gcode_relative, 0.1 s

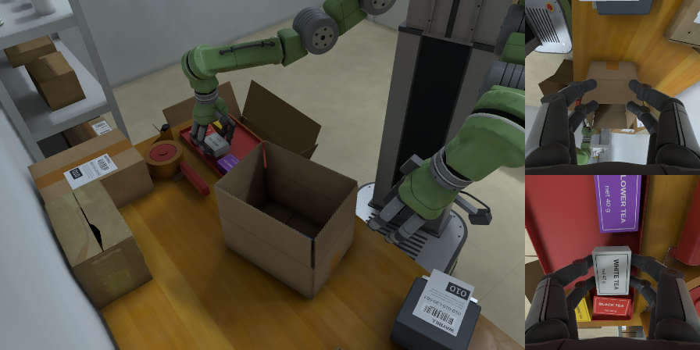R 442 -426 792, 0 0 -100, 96 -26 0, 45, tips 19 -31 146, 18 30 146, -18 30 146, -18 -31 146. L 587 153 990, 1 -42 -91, 100 3 0, 44, tips 19 30 147, 18 -30 146, -18 -30 147, -18 31 146. Base. Camera 1056 298 1536, -54 -49 -69, -62 78 -7

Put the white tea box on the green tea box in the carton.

T1 G91 G1 X3.2 Y6.6 Z15.8 A0.0 B0.0 C0.3 S30.0
T2 G91 G1 X0.0 Y0.0 Z0.0 A0.0 B0.0 C0.0 S44.5
